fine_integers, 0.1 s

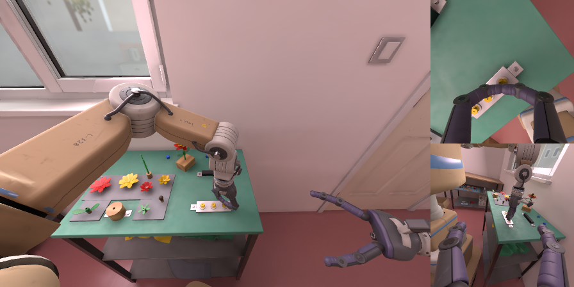R 356 -155 168, -8 97 -21, 97 12 19, 126, tips 0 -74 146, 0 74 147. L 403 105 23, 6 -3 -100, -36 -93 0, 0, tips 0 6 129, 0 -6 130. Base. Camera 112 29 531, 75 29 -60, 36 -93 0
35634,-15489,16766,-11746,-15643,-11774,12610,0,-7438,14612,0,7362,14674,40328,10509,2333,30701,-5786,1061,0,0,576,12902,0,-581,12990,0,0,0

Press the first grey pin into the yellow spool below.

35649,-15484,16763,-11750,-15656,-11772,12610,0,-7436,14613,0,7360,14675,40263,10569,2032,30726,-5780,1015,0,0,-346,12337,0,907,12015,3,15,-6
